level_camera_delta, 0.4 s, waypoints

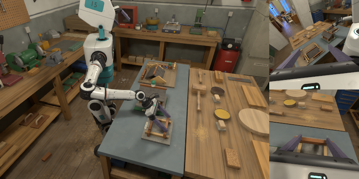R 212 798 743, 69 69 -21, -29 0 -96, 112. L -100 395 1604, 64 50 -58, -72 12 -68, 128. Base. Camera 881, 0 59 81, 100 -1 0

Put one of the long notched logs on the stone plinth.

R501518500500500500483 B500500500
